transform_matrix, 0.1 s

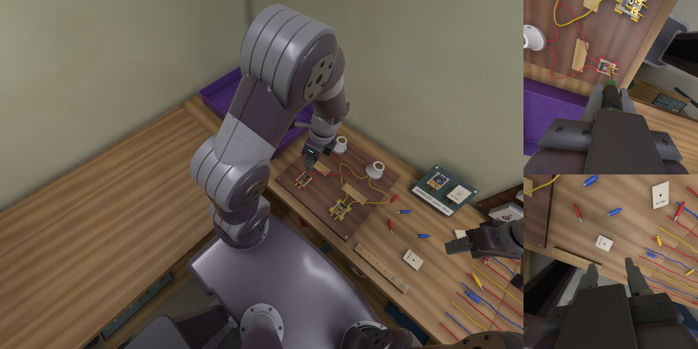R 422 -249 172, 1 -1 -100, 59 -81 1, 52. L 359 199 170, 0 0 -100, -98 -19 0, 30. Base. Camera -12 46 749, 34 34 -88, 71 -70 0
right matrix: 0.810 0.587 0.007 0.422 0.587 -0.810 -0.005 -0.249 0.003 0.009 -1.000 0.172; gripper: 0.052
left matrix: 0.192 -0.981 0.002 0.359 -0.981 -0.192 0.001 0.199 -0.001 -0.002 -1.000 0.170; gripper: 0.030
base: 0.000 0.000 0.000

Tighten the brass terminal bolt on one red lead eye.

right matrix: 0.810 0.587 0.007 0.422 0.587 -0.810 -0.005 -0.250 0.003 0.008 -1.000 0.172
left matrix: 0.623 -0.782 0.000 0.357 -0.782 -0.623 0.002 0.198 -0.002 -0.001 -1.000 0.170; gripper: 0.021
